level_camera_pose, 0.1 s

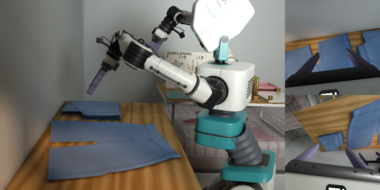R 28 198 1727, -48 86 16, -31 1 -95, 115. L -210 309 1478, -52 85 -3, -6 0 100, 115. Base. Camera 1288, 1 22 98, 100 -4 0
R507550682452586516469501405115 L447577620448585497494500600115 B500500500

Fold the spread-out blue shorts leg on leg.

R508557677455588513475502403101 L443582623447585497494500600106
